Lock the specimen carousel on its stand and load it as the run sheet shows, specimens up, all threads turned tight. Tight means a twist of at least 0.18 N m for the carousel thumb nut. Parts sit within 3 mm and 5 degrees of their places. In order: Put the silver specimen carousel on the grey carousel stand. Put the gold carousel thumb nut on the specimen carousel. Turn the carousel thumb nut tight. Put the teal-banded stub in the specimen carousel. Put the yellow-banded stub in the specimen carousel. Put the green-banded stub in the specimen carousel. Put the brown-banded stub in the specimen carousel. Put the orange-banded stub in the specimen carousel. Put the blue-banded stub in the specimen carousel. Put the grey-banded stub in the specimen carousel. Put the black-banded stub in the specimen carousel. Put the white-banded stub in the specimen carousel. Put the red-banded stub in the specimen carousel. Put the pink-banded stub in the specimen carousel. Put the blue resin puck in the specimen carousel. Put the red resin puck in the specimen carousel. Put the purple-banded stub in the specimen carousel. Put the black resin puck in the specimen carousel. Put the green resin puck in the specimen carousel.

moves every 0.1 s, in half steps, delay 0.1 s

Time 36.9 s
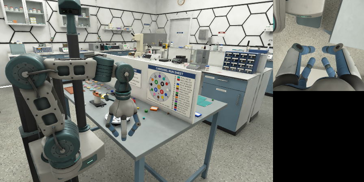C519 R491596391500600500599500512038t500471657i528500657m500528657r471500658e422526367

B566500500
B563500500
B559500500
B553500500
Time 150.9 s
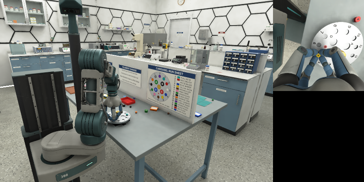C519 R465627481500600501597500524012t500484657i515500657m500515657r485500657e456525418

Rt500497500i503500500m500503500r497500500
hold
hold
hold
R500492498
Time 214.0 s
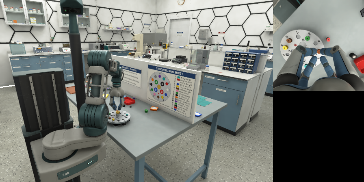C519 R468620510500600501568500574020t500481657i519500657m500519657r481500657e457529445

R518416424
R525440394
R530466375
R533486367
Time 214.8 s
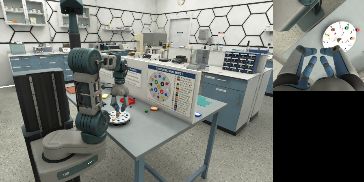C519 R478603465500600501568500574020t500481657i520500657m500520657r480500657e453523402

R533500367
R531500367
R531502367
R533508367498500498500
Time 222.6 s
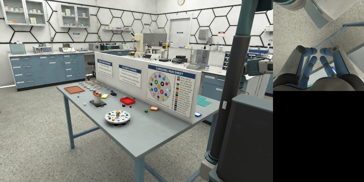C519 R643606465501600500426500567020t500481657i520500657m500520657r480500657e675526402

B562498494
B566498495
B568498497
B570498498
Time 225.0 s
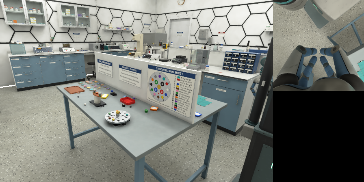C519 R742606544500600500427500568020t500481657i520500657m500520657r480500657e773526480

B501500501
B504500506
B510500512
B516500519
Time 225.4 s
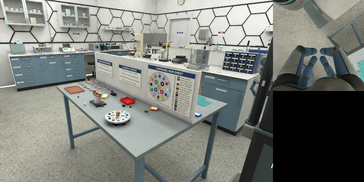C519 R742606545500600500426500567020t500481657i520500657m500520657r480500657e773526481

B522501527
B527501534
B533501539
B538502544
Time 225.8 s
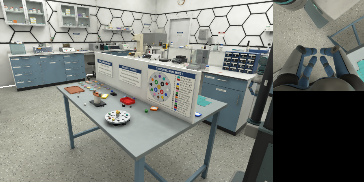C519 R743606553500600500421500561020t500481657i520500657m500520657r480500657e778526490

R500500502 B543502552
R498500500 B547503556
B552503560
B556504564
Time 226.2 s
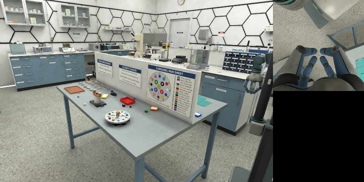C519 R742606565500600500413500550020t500481657i520500657m500520657r480500657e786526510

B559504567
B562505570
R498500500 B565505573
B568505575
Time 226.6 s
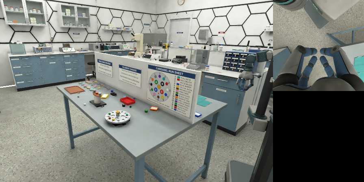C519 R736606586500600501404500528020t500481657i520500657m500520657r480500657e792526539

B570506577
B571506579
B572506579
B573506578
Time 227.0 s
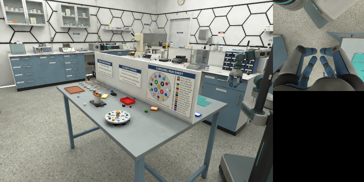C519 R725606607500600501400500504020t500481657i520500657m500520657r480500657e791526574

B573506580
B572506580
B570506579
B569506577
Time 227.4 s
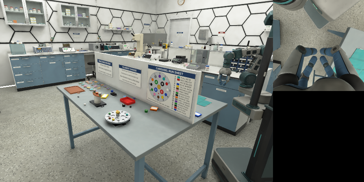C519 R710606624500600500402500479020t500481657i520500657m500520657r480500657e781526609

B568506574
B566505571
B562505567
B559505565
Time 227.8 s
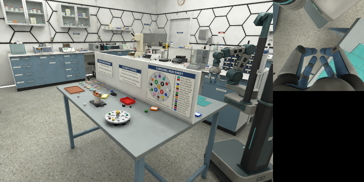C519 R691606637500600500410500457020t500481657i520500657m500520657r480500657e764526639

B556504561
B552504555
B547503550
B543503544
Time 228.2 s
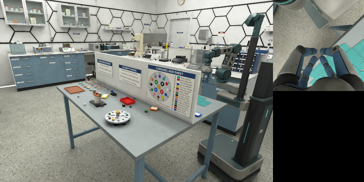C519 R674606643500600500420500440020t500481657i520500657m500520657r480500657e745526660

R500500500 B538502538
R500500502 B533502532
B528501526
B522501519
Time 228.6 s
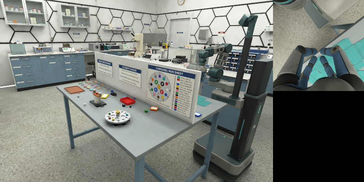C519 R662606646500600500429500430020t500481657i520500657m500520657r480500657e729526672

B516501513
R502500500 B511501508
B505501504
hold
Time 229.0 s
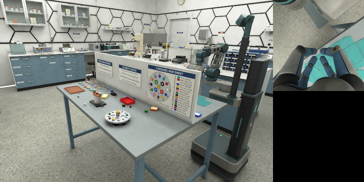C519 R658606647500600500431500427020t500481657i520500657m500520657r480500657e722526677

hold
hold
hold
R494500503 B500500500
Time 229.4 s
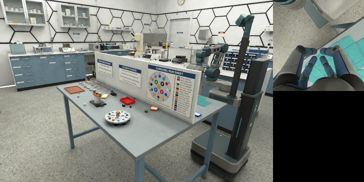C519 R658606648500600500431500427020t500481657i520500657m500520657r480500657e722526678

R483500509
R455500522
R429500534
R407500548
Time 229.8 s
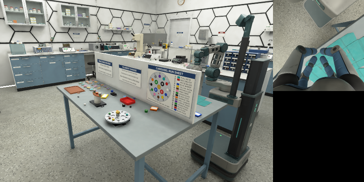C519 R651606651500600500431500427020t500481657i520500657m500520657r480500657e719525676

R391500554
R386500557
R384500558
R384502558
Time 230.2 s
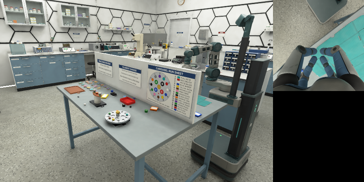C519 R632606661501600500431500427020t500481657i520500657m500520657r480500657e701523671

R384508558
R384528558
R384548558
R384554556
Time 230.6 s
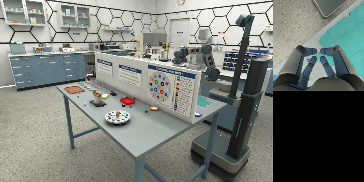C519 R605610675501600500431500427020t500481657i520500657m500520657r480500657e678529671

R386550555
R397532550500500502500
R413514541
R443502526
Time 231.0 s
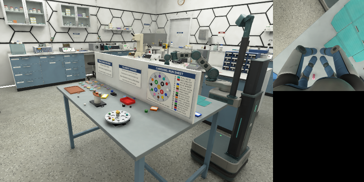C519 R582618686501600499431501427020t500481657i520500657m500520657r480500657e655545675

R470500513
hold
hold
hold
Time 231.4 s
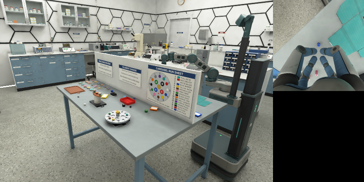C519 R577619689501600500431500427020t500481657i520500657m500520657r480500657e647553675

hold
hold
R506504499
R514512500
R516530501
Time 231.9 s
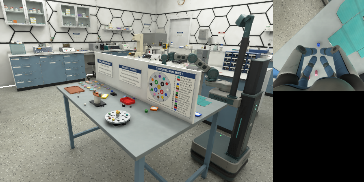C519 R577619689500600500431500427020t500481657i520500657m500520657r480500657e648552675

R512548500
R506558499
R502556500500500502500
R500540500
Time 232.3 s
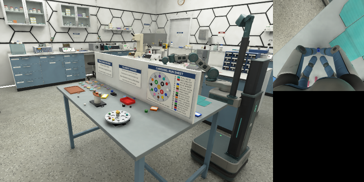C519 R579628689500600500431500427020t500481657i520500657m500520657r480500657e649551676

R500520502
R500508500
hold
hold
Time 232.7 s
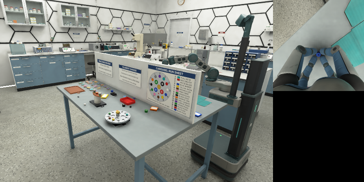C519 R579634689500600500431500427020t500481657i520500657m500520657r480500657e649552677

hold
Rt500505500i496500500m500495500r504500500
hold
Rt500505500i495500500m500495500r504500500
Ri495500500r504500500
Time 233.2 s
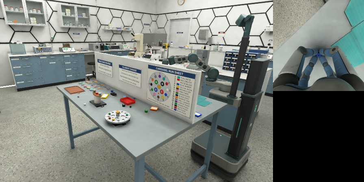C519 R579634689500600500431500427014t500484657i517500657m500517658r483500657e649552676

Rt500500499i501500500m500500499r504500500
Rt500502499i498500499m500498499r501500500
Rt500505498i493500497m500493497r504500498
Rt500506498i491500496m500491497r505500497
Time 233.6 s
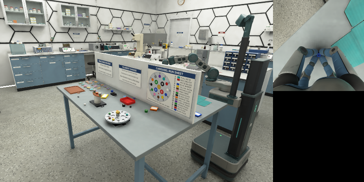C519 R579634689499600500431500427012t500485657i516500658m500516658r485500658e649552677

hold
Rr505500497
hold
hold
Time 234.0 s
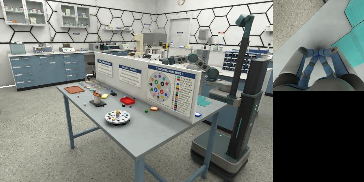C519 R579634689499600500431500427011t500486658i515500658m500515658r485500657e649552676

R502492502
R504482499
R517458495
R537434488
R569410476
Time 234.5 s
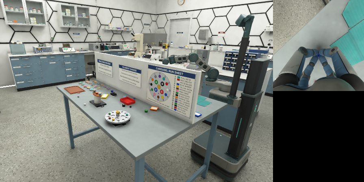C519 R580631689499600500431500427011t500486658i515500658m500515658r485500657e651549676

R598400466
R617402460i492500496m500491496r507500497
R627414457t500506497i491500495m500490495r508500496
R629442456i490500495
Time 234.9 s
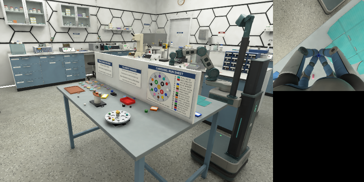C519 R599610682498600501431499428010t500486658i515500658m500515658r485500657e671533674

R629470456
R629502456
R628524454
R628524454
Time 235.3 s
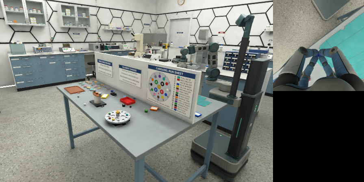C519 R626603672498600501431499427010t500486657i515500657m500515658r486500657e698524672

R625512457
R615504463
R598502468e581518533
R565500477
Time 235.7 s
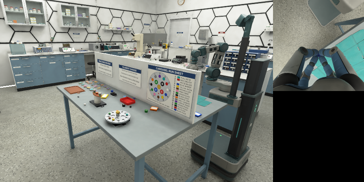C519 R652606663498600501431499428010t500486657i515500657m500515658r486500657e722525676

R535500488
R511500494
Rt500504498i494500497m501492496r505500498
R500500500
